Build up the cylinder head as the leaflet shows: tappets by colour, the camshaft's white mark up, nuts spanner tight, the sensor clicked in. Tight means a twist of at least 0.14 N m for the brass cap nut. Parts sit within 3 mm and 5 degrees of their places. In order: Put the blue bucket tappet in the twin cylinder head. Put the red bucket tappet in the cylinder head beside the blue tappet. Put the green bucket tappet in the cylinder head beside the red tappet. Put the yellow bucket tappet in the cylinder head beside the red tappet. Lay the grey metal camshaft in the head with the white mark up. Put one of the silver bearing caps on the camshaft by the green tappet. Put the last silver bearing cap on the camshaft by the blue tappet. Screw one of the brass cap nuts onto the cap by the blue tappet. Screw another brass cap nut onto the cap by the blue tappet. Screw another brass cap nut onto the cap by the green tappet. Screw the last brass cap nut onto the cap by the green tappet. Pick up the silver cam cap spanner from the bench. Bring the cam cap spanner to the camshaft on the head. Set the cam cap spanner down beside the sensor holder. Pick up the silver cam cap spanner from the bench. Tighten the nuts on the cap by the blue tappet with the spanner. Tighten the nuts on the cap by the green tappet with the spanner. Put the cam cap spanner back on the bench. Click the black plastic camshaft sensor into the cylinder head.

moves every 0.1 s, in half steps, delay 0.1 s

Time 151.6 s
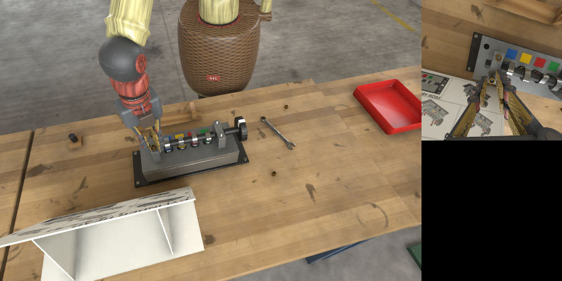C554 R458640347500600500578500563019e484508428

R501496503502372501500
R499496502501374503500
R501498503499388502500
R501496503500408500481
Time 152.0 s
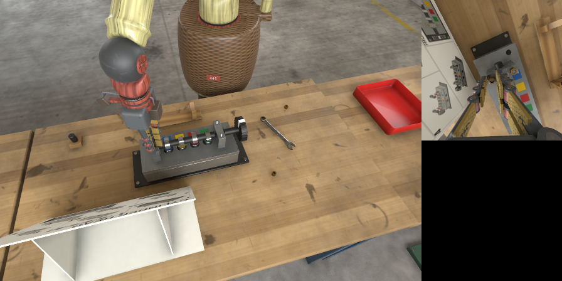C554 R458640347500600500500500600019e484508428

R501496503500446500500
R499496502500478500500
hold
hold
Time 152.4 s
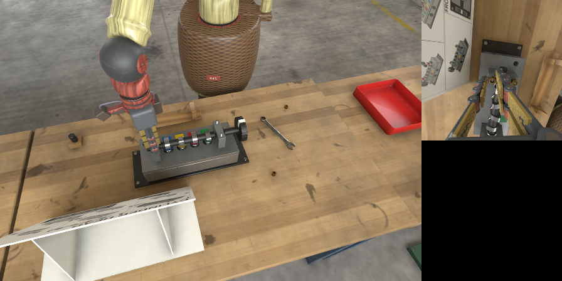C554 R459640347500600500458500591017e484508428

R502496501
hold
hold
R502496501500508500500
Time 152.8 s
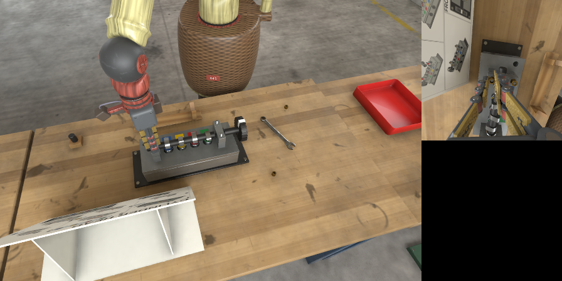C554 R458640347500600500458500591011e484508428

R502496501498550499500
R501496503498596499500
R501496503498622499500
R501496503498628499500
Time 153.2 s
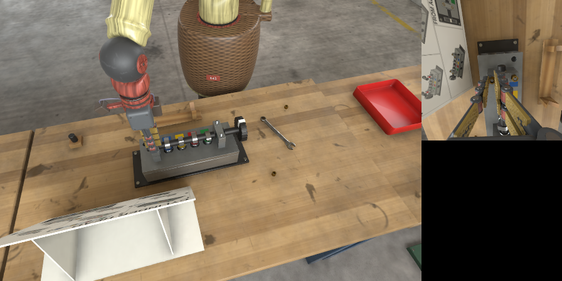C554 R458640347500600500489500599011e484508428

R501496503498628499500
R501496503499630497500
R501496503499628497500
R501496503498628499500
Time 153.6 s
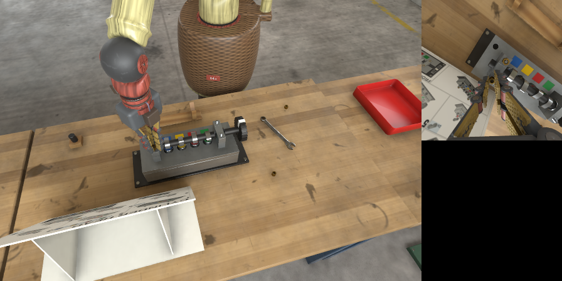C554 R458640347500600500571500571011e484508428

R501496503498628499500
R502496501498630499500
R502496501498630499500
R502496501498628499500
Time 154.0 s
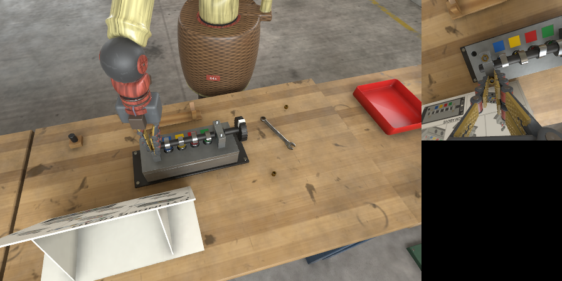C554 R458640347499600500599501489011e484508428

R502496501496628498500
R502496501496628498500
R502496501496628498500
R502496501498628499500
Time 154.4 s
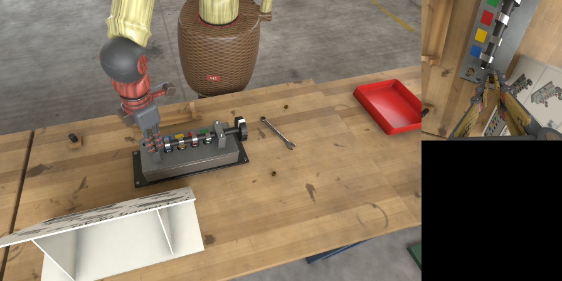C554 R458640347500600500553501415011e484508428

R502496501498628499500
R502496501496630498500
R502496501496630498500
R502496501498628499500
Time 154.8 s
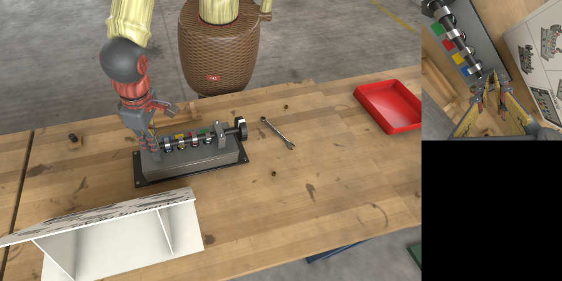C554 R458641347500600501467501406011e484508428

R502496501498628499500
R502496501498626499500
R502496501498612499500
R502496501498592499500
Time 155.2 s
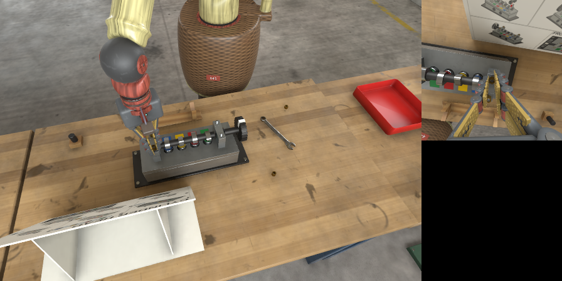C554 R459641347500600500406500466011e484508428

R502496501498556499500
hold
hold
hold
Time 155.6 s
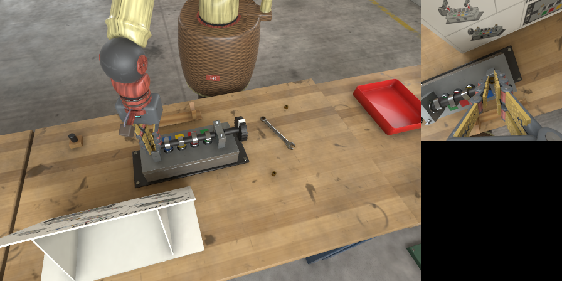C554 R459641347500600500400500510011e484508428

R502496501500500500510
R502496501500500500508e498500488
Re496502490
hold
hold
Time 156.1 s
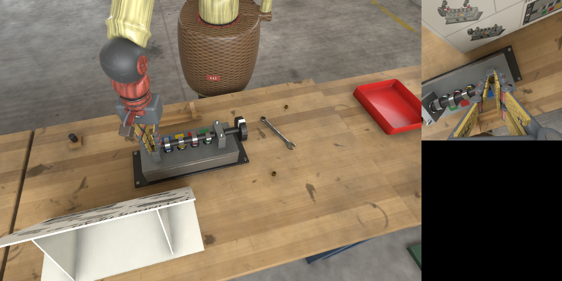C554 R459641347500600501400500510011e484508428

hold
hold
hold
R498498504500472500500
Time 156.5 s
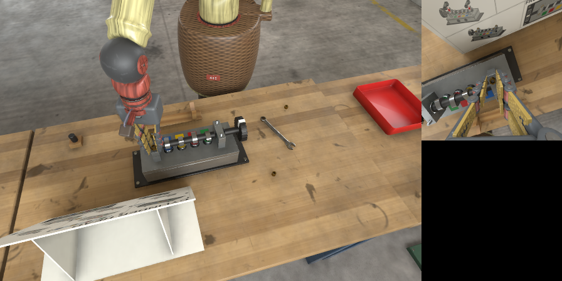C554 R459640347500600500400500510019e484508428

R498496504500424500500
R500496504499388502500
R501496503499374502500
R501498503500372500500
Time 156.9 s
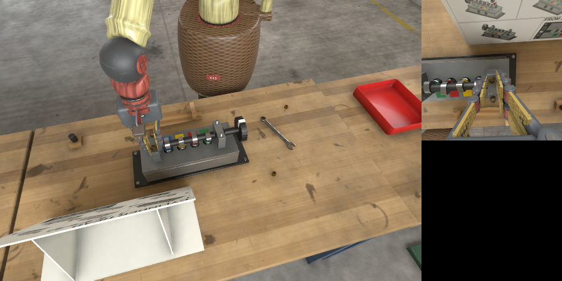C554 R459640347500600500406500467019e484507428

R499498502502370501500
R498498504502372501500
R500496504500372500500
R501496503500372500500
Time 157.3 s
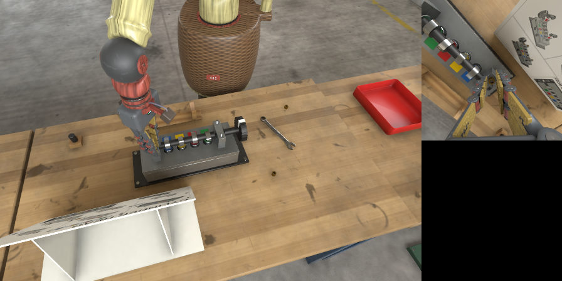C554 R459641347500600500467500405019e484508428

R499496502499370502500
R499496502501372503500
R499496502502372501500
R499496502502372501500
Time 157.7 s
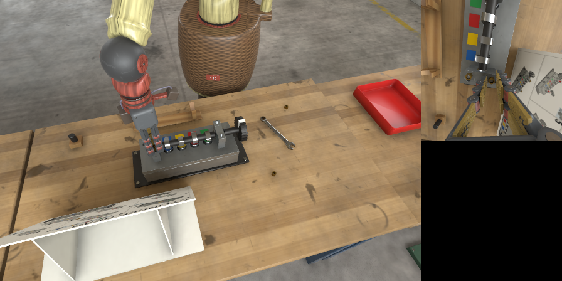C554 R458640347500600500554500416019e484507428

R499498502500372500500
R501498503500372500500
R501496503499370502500
R499496502499370502500
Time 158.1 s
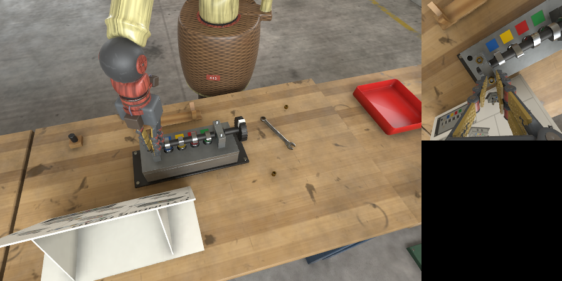C554 R458641347500600500599500489019e483508428

R499496502501372503500
R499498502502372501500
R502498501502372501500
R502496501500372500500
